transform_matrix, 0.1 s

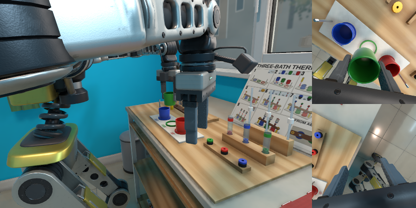R 315 -356 173, 0 0 -100, -71 -71 0, 68. L 412 68 141, -1 0 -100, 50 -87 -1, 55. Base. Camera 144 -662 325, 26 93 -26, 96 -28 -5
right matrix: 0.707 -0.708 0.001 0.315 -0.708 -0.707 -0.001 -0.356 0.002 0.000 -1.000 0.173; gripper: 0.068
left matrix: 0.867 0.498 -0.009 0.412 0.498 -0.867 0.001 0.068 -0.007 -0.005 -1.000 0.141; gripper: 0.055
base: 0.000 0.000 0.000

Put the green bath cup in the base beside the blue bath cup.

right matrix: 0.707 -0.707 0.001 0.315 -0.707 -0.707 0.000 -0.355 0.001 -0.001 -1.000 0.173
left matrix: 0.867 0.498 -0.002 0.415 0.498 -0.867 -0.004 0.053 -0.004 0.003 -1.000 0.101; gripper: 0.049
